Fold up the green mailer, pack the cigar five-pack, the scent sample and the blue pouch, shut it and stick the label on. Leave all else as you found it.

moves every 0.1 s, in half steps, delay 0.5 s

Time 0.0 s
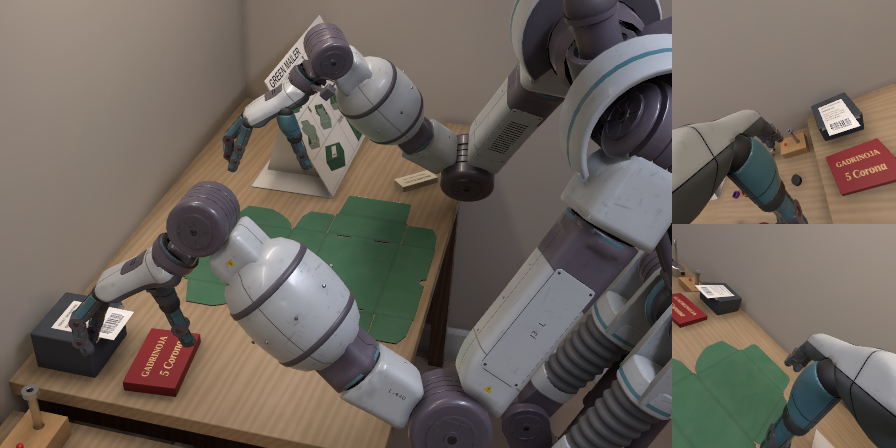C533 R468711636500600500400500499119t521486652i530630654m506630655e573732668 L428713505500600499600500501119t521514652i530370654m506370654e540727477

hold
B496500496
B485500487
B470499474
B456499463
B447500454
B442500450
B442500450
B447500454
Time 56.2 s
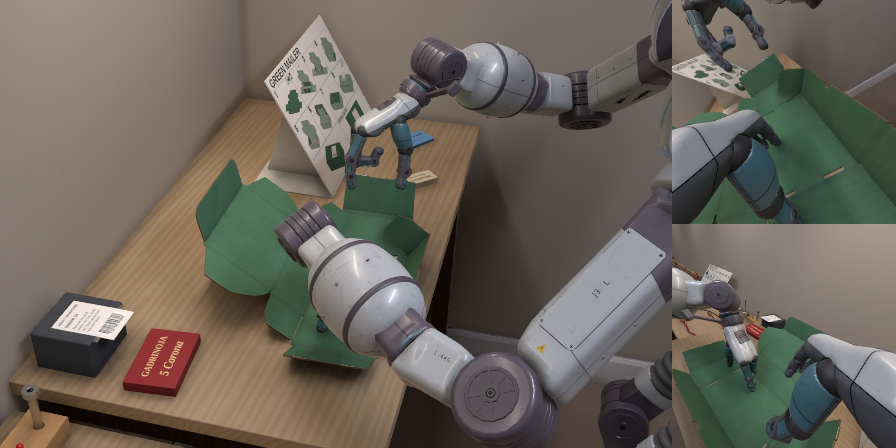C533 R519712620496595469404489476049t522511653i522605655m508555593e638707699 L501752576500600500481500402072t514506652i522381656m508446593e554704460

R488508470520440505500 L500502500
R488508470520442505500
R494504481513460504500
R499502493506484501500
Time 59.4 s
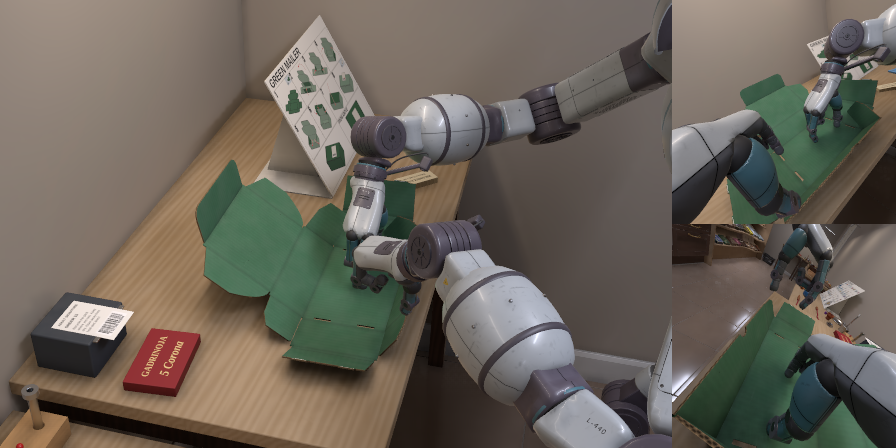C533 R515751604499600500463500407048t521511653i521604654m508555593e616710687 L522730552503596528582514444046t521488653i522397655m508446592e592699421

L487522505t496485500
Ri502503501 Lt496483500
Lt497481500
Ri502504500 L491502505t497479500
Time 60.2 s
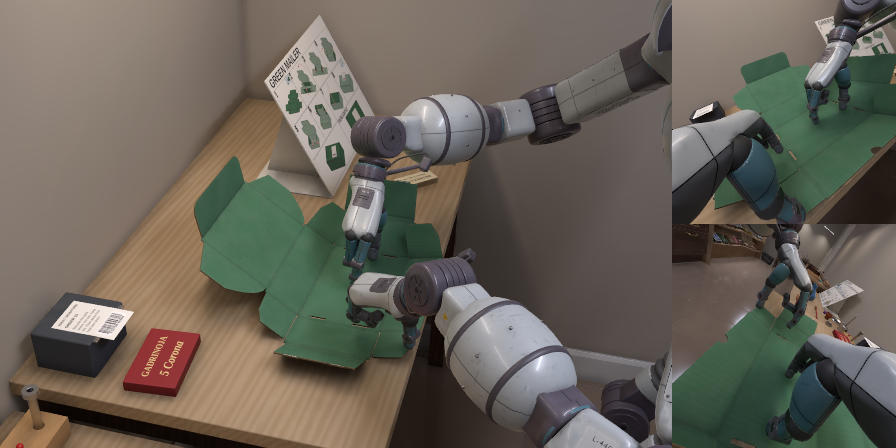C533 R514751604499600500462499407049t522510653i520605655m508555593e616710687 L521747552504596528585512448059t522500653i522395655m508446593e598706424

Ri503504501 L509500500
Lt503489499
Lt505493500
Ri504504501 L494502504t506495500
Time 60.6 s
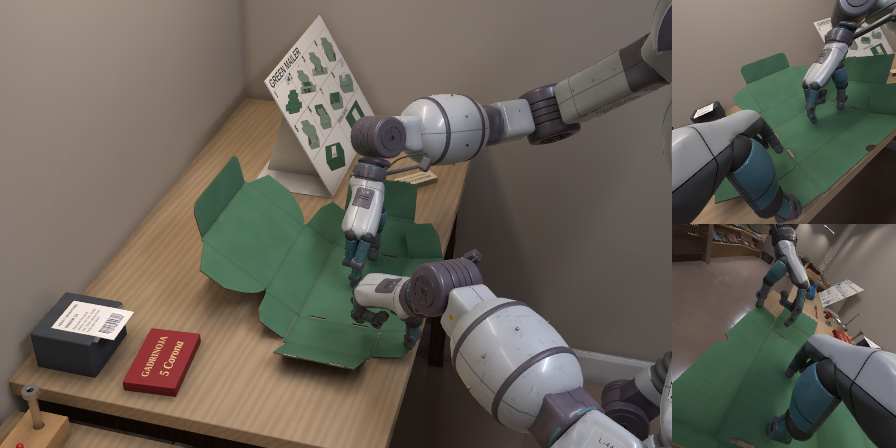C533 R514751604499600500462500408049t522510653i520605654m508555593e616710687 L524746551504596528585512448050t519491653i522395655m508446593e599705423

Lt506497501i500499500
Rt499501500 L496494505t506502501i500496500
Rt498501500 L496488505t506507501i500492500
Ri503505500 L494484504t506510501
L495484502t503511500
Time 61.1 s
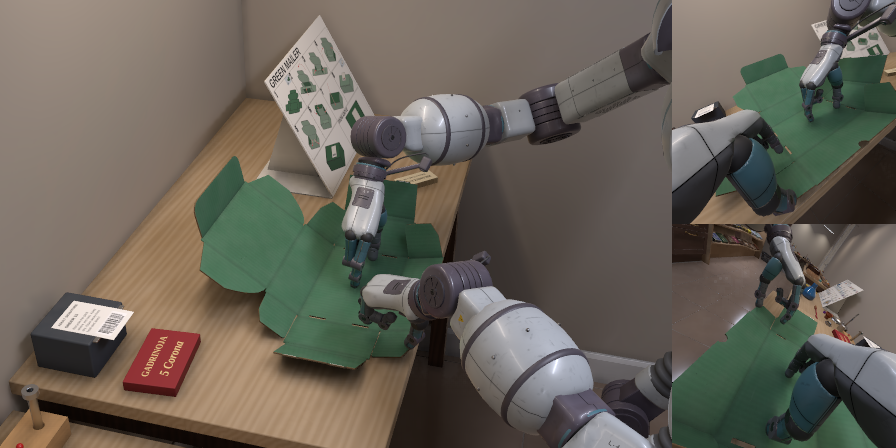C533 R514751604499600500462500408049t522510653i521605655m508555593e616710687 L526746550503596528584513448041t517482652i522395655m508446593e602704421

L495484502t500509500
Rt498500500 L495486502t497505499
hold
L496500500
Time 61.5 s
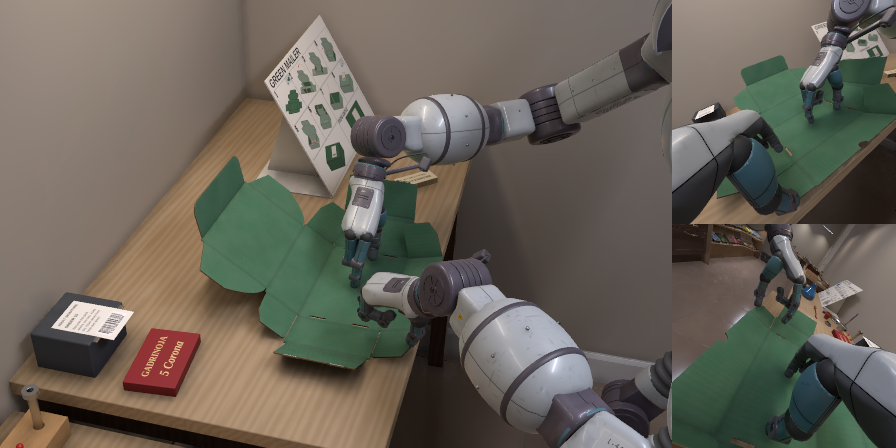C533 R514751605499600500462499408049t522510653i521605655m508555593e617710687 L526745551503596529584513448046t522485654i522390655m508446593e601704421

Rt497500500
Ri502503501
Lt499500500
hold
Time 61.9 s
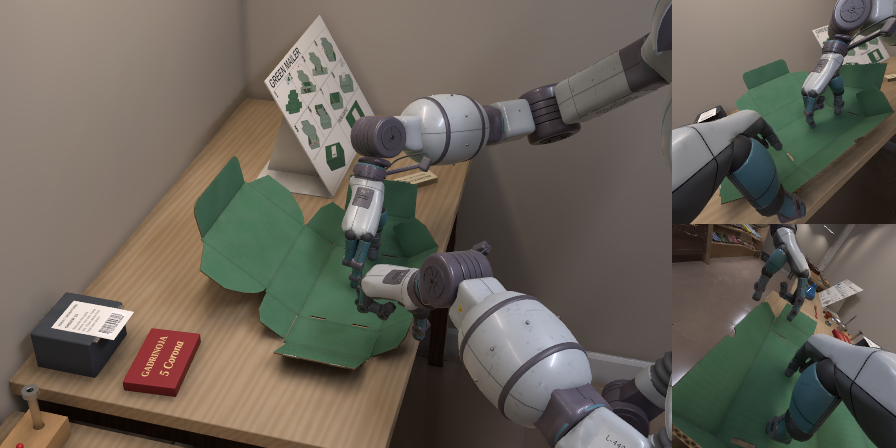C533 R514751605499600500462500408049t522510653i522606654m508555593e616710687 L525741551503596529584513448059t524496654i522387655m508446593e600703421

L495502502
L493502501
hold
Rt497500501
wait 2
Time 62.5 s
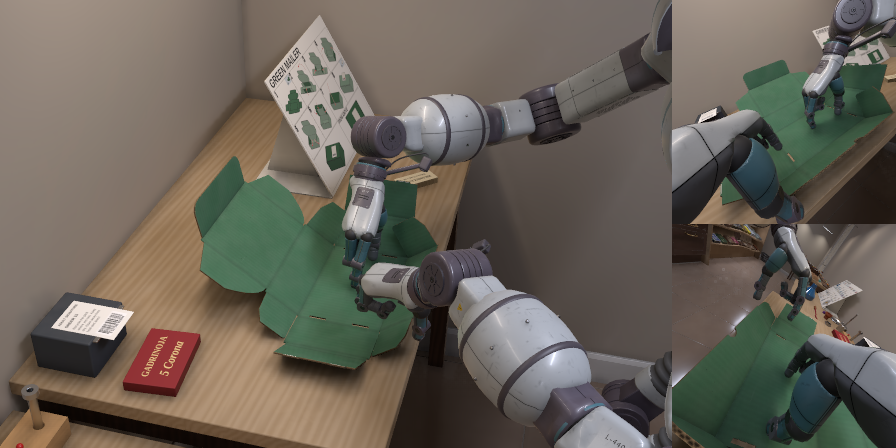C533 R514751604499600500462499408049t522510653i522606655m508555593e617710687 L525741551503596529584513448060t521497653i522387655m508446593e600703420

Rt498500500i501503500 L501510489510494516500t500496500i500504500e531482473
Rt499504500i500498500m500500499 L509514478521488530500t500494500i500505500e569474454
Rt500508500i501493500m501499496 L516516477523488534500t500494500i500505500e595496466
Rt500510500i501492500 L505518485521488530500t500497500e608538502
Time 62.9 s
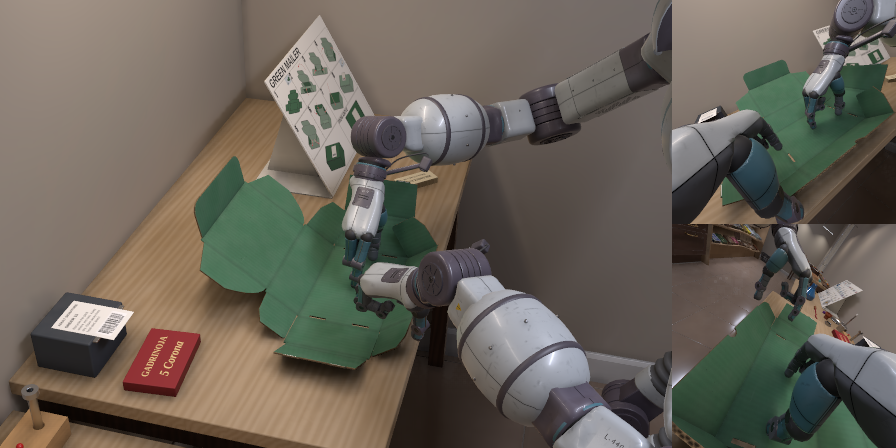C533 R514750604499600500462499408049t522510653i522606655m508555593e617710687 L525741551503596529584513448060t521497653i522387655m508446593e600703421

Rt501509499i502493500m500500496 L488522492515490523500t500492500i500508500m500500498e593554524
Rt501507499i502495500m500500496 L470514501511494514500t500498500i500502500m500499500
Rt500505500i501496500m500500496 L457498510m500500501
Rt500504500i501497500m500500496 L451482514502502496500m500500501
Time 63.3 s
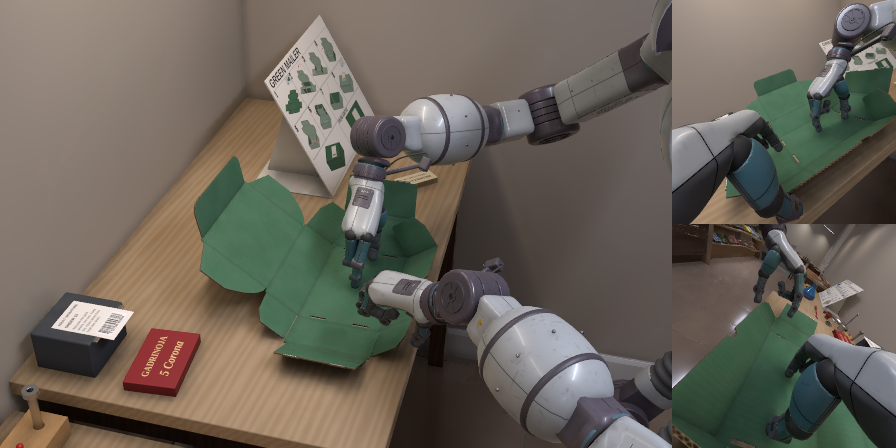C533 R514751604499600500462500407049t521510654i521605655m508555592e616710687 L526742548488592537584530455054t521493653i522391655m508446593e606700416

Rt500503501m500501498 L450474516495502487500
Ri501498501m500500501 L450476524483496476500t500501500e404498527
Ri501499501m500500503 L456482536474492472500e407534566
Rt500503500m500500504 L468482551469490476500t500499500e410556592
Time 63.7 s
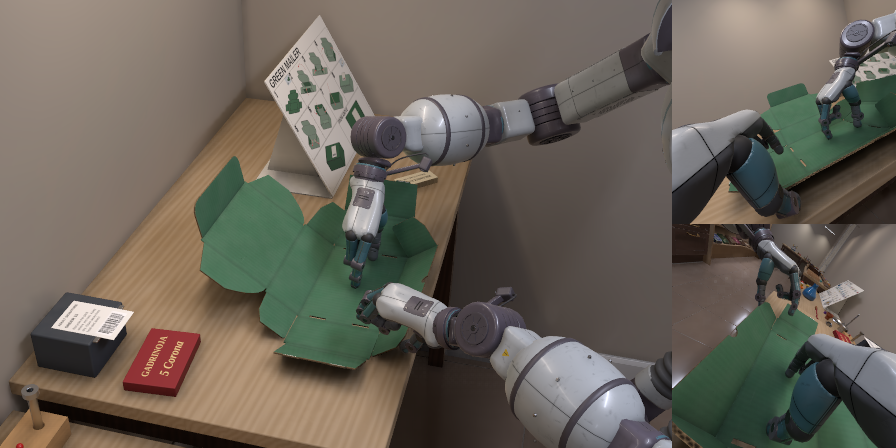C533 R514751604499600500462499407049t521510653i520605654m509554586e616710687 L522744548472585546581546463047t521488653i522396655m508445592e623708418

Rm500500503 L478484563469486482500
Rt500502500i501500500m500500503 L493490568476488490500
L507498568487492498500
Rm500500502 L517512562496496500500
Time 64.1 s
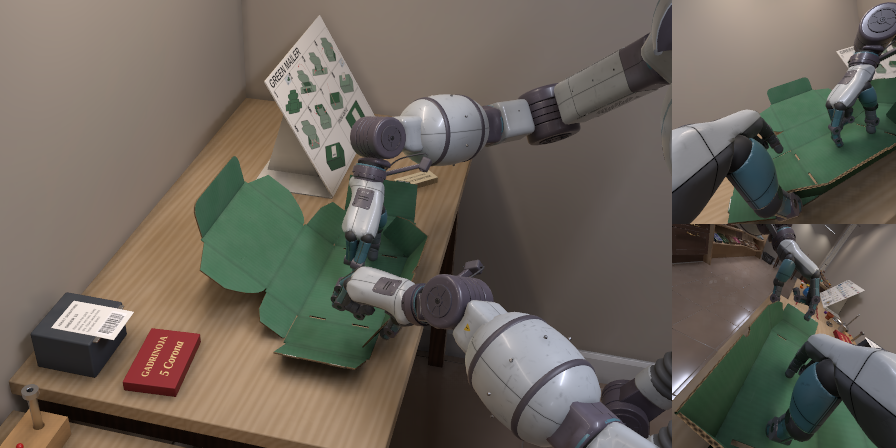C533 R514751604499600500463500407050t521509653i520604654m509554585e616710687 L512739552482591539586533462050t521491653i522394655m508446593e607707421

L525522554t503498501
Ri501500501m500500501 L524526541
Rm500500501 L521522526
L500492504t502500500
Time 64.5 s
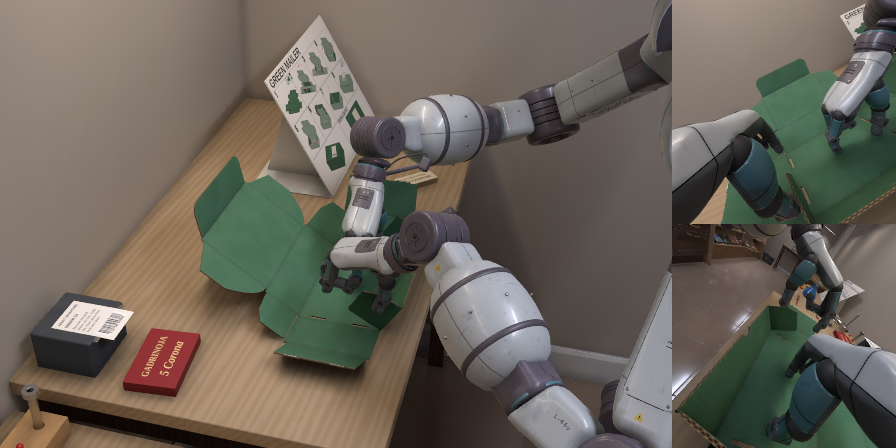C533 R514751604499600500463500407050t521509653i520605654m509554589e616710687 L510737563490597520592517464050t520491653i522394655m508446593e590718441

L477458484e473478487
L456444463502500496500t501501500
L449450446505500489500t500501500
L441468429507498481500t499501500
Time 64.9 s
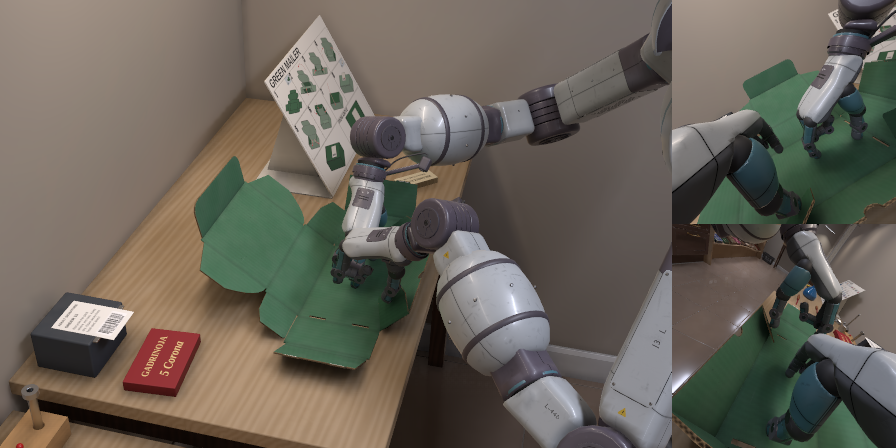C533 R514751604499600500463500407050t521509653i520605654m509554591e616710687 L515740573489598519592517465048t521489654i522394655m508446593e589726453

L432482415510496476500
L421506421514494471500
L410528438515494469500
L403546452514496467500
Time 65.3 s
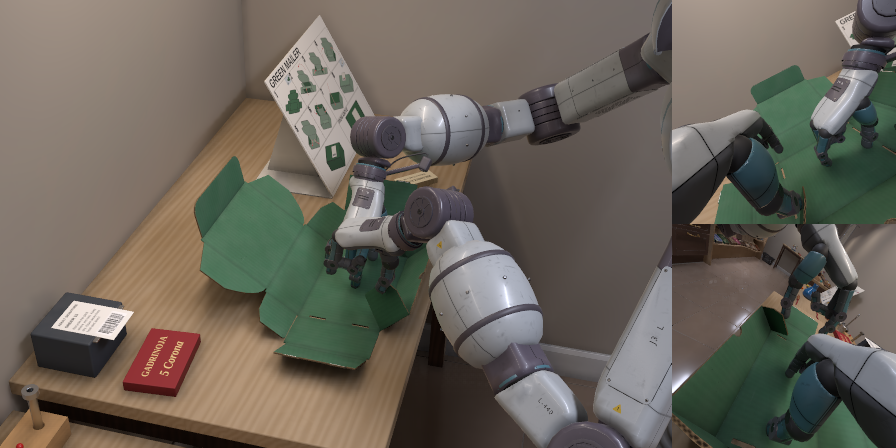C533 R514751604499600500463500407050t521510653i520605654m509554591e616710687 L510731569491598520592516465048t523489654i522394655m508446593e585722451

L401552460516496468500
L432540475511496478500
L471518490
hold
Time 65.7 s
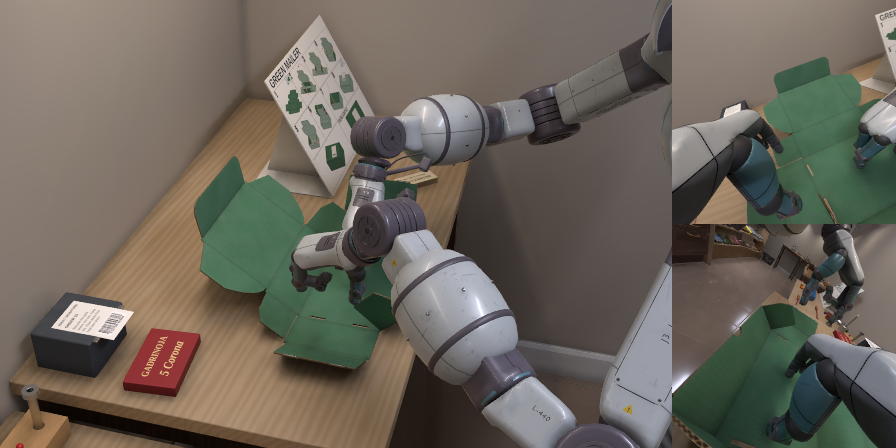C533 R514751604499600500463500407050t521509653i520605654m509554591e616710687 L496729552508596528595501469049t522489654i522394655m508446593e582713441

hold
hold
hold
hold
